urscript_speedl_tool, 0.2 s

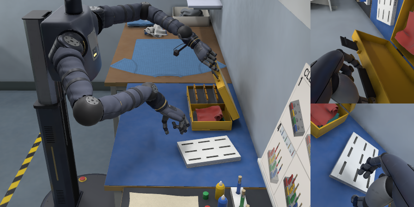R 67 828 1277, 0 100 0, 99 0 12, 44, tips 15 18 124, 24 76 125, 6 77 125, -10 40 66, -21 39 59. L 280 699 1640, 79 62 -1, 1 0 100, 44, tips 15 -6 124, 14 -85 125, 6 -45 63, -10 -42 56, -22 -42 51. Base. Camera 946, -1 48 88, 100 1 0

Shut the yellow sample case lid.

speedl(in_tool([0.000, 0.000, 0.000, 0.00, 0.00, 0.00]), a=5) # right
rq_move(138) # right
set_thumb([0.000, 0.000, 0.000]) # right
set_index([0.000, 0.000, 0.000]) # right
set_middle([0.000, 0.000, 0.000]) # right
set_ring([0.000, 0.000, 0.000]) # right
set_little([0.000, 0.000, 0.000]) # right
speedl(in_tool([0.065, 0.000, -0.040, 0.00, 0.00, 0.00]), a=5) # left
rq_move(178) # left
set_thumb([0.000, 0.000, 0.000]) # left
set_index([0.000, 0.000, 0.000]) # left
set_middle([0.000, 0.000, 0.000]) # left
set_ring([0.000, 0.000, 0.000]) # left
set_little([0.000, 0.000, 0.000]) # left
set_base([0.000, 0.000, 0.00])
